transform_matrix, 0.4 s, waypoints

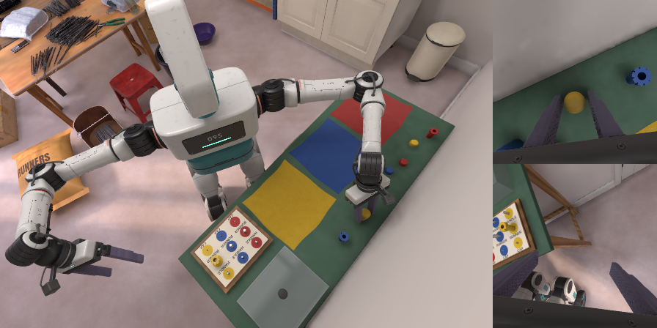R 410 -396 910, 19 35 -92, -6 -93 -37, 128. L 504 398 809, 33 7 -94, 18 -98 -1, 46. Base. Camera 624 16 1702, -45 6 -89, 32 94 -10
right matrix: 0.979 -0.063 0.195 0.410 -0.130 -0.927 0.351 -0.396 0.159 -0.369 -0.916 0.910; gripper: 0.128
left matrix: 0.928 0.179 0.328 0.504 0.167 -0.984 0.065 0.398 0.334 -0.006 -0.943 0.809; gripper: 0.046
base: 0.000 0.000 0.000

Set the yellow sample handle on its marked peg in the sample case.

left matrix: 0.925 0.179 0.336 0.504 0.167 -0.984 0.066 0.398 0.342 -0.005 -0.940 0.809; gripper: 0.039
